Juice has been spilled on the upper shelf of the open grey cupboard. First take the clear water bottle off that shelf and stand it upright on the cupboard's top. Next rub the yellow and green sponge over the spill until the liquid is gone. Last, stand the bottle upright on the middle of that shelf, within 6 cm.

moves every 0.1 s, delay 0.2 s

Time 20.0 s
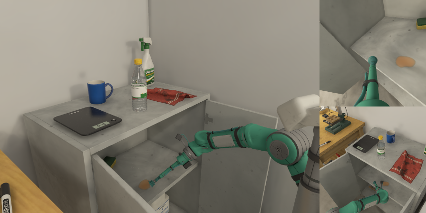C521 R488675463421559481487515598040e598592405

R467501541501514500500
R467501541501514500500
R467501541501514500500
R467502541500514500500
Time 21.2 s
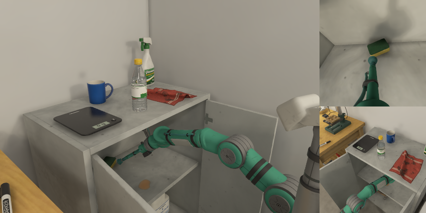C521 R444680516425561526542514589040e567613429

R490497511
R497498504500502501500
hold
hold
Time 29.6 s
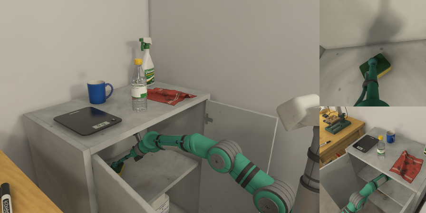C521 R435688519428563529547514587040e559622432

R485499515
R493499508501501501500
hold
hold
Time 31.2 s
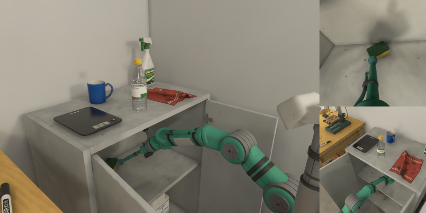C521 R452679507422559521535514593040e574602424

R533495458499486500500
R533495459499486499500
R533495459499486499500
R533494459499486500500
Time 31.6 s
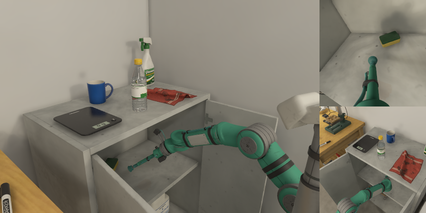C521 R467677489419559506517514598040e585594416

R533495459499486500500
R533495459499486499500
R533494459499486499500
R533492459499487500500
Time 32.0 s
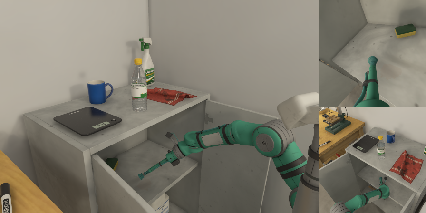C521 R482675471419558490498514599040e594588409

R531486461497488501500
R528477463495489501500
R522467469493492502500
R514457477492496503500
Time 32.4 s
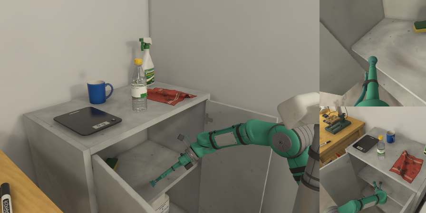C521 R495669453421556475481517597040e602583400

R508451485490499504500
R503448490489501504500
R500448494489502504500
R499447495489503505500
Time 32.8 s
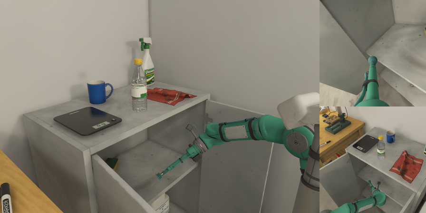C521 R499649446418547467479528594040e608579393

R499447494489504505500
R499447494489504505500
R499447494489503505500
R499448495489503505500
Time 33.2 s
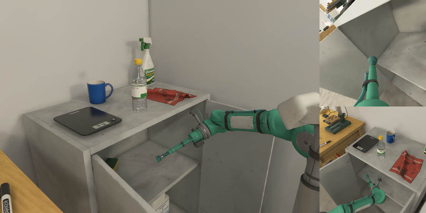C521 R499625443413536466483542589040e611577388

R499448495489504505500
R499447494489504505500
R500447494489504505500
R500448495489504506500
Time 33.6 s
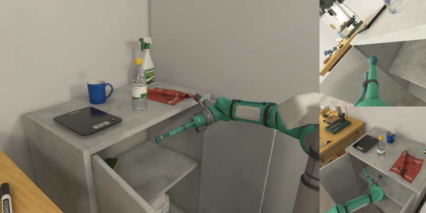C521 R498602441409525466484556582040e614575383

R500449502489505506500
R500453513488506505500
R501465528488506504500
R503480542490506503500
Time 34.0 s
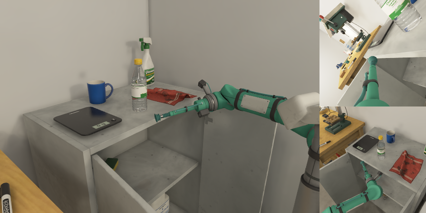C521 R498580442406512470486568572040e616574380

R504491550492507502500
R504495551493507502500
R504497550493507502500
R503497547493506502500
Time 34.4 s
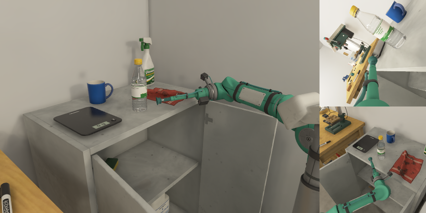C521 R499574463403507477491577563040e611576392

R503497539495505501500
R503498530496504501500
R502498517498503501500
R501499506499502501500
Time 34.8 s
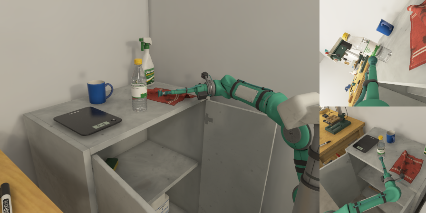C521 R500574481401504484494582557040e608578403

hold
hold
R499498499500500500460
R492498499
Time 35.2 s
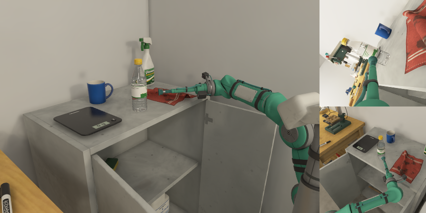C521 R500574482401503485494582556040e608579403

R484498498
R481499497
R483498497
R485498497
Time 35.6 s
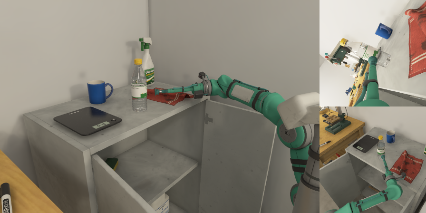C521 R494573481401503485494583556000e606579404

R487499498
R488500498
R490499498
R495499499
